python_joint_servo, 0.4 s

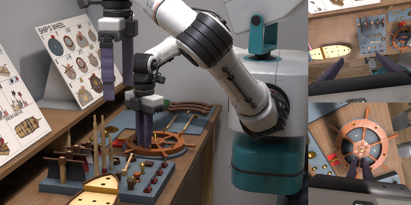R joints 104 22 -99 102 -78 84 19, 419 -50 18, 0 0 -100, -86 52 0, 19. L joints 155 46 -121 90 132 -110 39, 380 290 289, 0 0 -100, 0 -100 0, 128. Torso joints 213. Base. Camera 1 1392 584, 25 -93 -27, -97 -26 -1
right.servo_j([1.823, 0.382, -1.720, 1.772, -1.356, 1.473, 0.335])
right.gripper.move(0.019)
left.servo_j([2.710, 0.804, -2.120, 1.569, 2.305, -1.918, 0.680])
left.gripper.move(0.128)
torso.move(0.213)
base.move(0.000, 0.000, 0.000)

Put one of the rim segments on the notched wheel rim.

right.servo_j([1.853, 0.388, -1.692, 1.763, -1.319, 1.509, 0.324])
